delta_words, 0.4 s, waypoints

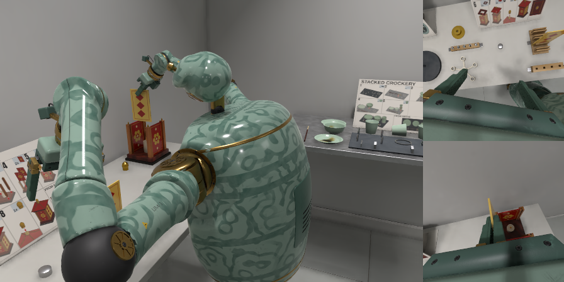R -336 308 1540, -64 70 31, 44 0 90, 3. L -316 321 637, -39 90 18, 69 16 71, 110. Base. Camera 649, -1 33 94, 100 2 0

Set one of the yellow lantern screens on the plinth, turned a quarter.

R left 24 down 18 away 8 tipaway 0 close 3 L right 0 B500500500
